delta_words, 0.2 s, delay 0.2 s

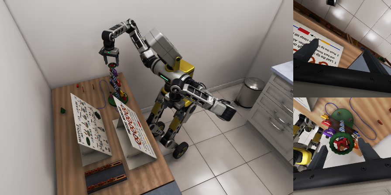R -252 770 1092, -1 100 0, -97 0 26, 75. L 149 833 687, 0 100 0, 66 0 -75, 110. Base. Camera 1147, 0 72 70, 100 1 0

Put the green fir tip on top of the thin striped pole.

R right 1 up 46 tipaway 0 L right 0 B500500500
